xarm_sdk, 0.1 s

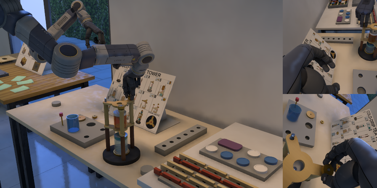R 529 -231 264, 0 0 -100, -8 100 0, 17, tips 15 31 124, 25 61 125, 6 64 125, -10 40 58, -21 40 53. L 462 158 397, -24 -35 -91, -82 58 0, 32, tips 15 -24 124, 24 -70 125, 6 -70 125, -10 -40 66, -21 -39 60. Base. Camera 130 -1524 772, 31 89 -35, 94 -33 -2
right.set_servo_cartesian([528.9, -231.1, 264.5, -179.8, 0.1, -175.7])
right.set_gripper_position(149)
right.move_thumb(15.3, 30.8, 123.9)
right.move_index(25.1, 61.1, 124.7)
right.move_middle(6.1, 64.1, 125.4)
right.move_ring(-9.8, 40.4, 58.5)
right.move_little(-21.4, 40.2, 53.3)
left.set_servo_cartesian([462.3, 157.7, 396.5, -179.9, -25.1, -125.3])
left.set_gripper_position(280)
left.move_thumb(14.7, -23.5, 124.2)
left.move_index(23.6, -70.2, 125.5)
left.move_middle(6.1, -70.1, 124.7)
left.move_ring(-9.8, -40.1, 65.9)
left.move_little(-21.2, -38.8, 59.7)
base.move(0.0, 0.0, 0.0)

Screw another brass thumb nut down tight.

right.set_servo_cartesian([530.2, -231.6, 264.3, -179.9, 0.2, -198.4])
right.set_gripper_position(20)
right.move_thumb(19.1, 66.2, 107.5)
right.move_index(20.8, 44.7, 118.3)
right.move_middle(5.2, 44.1, 116.1)
right.move_ring(-9.9, 41.3, 56.8)
right.move_little(-21.1, 40.6, 52.8)
left.set_servo_cartesian([462.9, 157.8, 396.2, -179.9, -25.2, -125.3])
left.set_gripper_position(283)
left.move_index(23.7, -71.0, 125.4)
left.move_middle(6.1, -69.5, 124.7)
left.move_ring(-9.9, -40.3, 65.4)
left.move_little(-20.9, -38.8, 59.7)
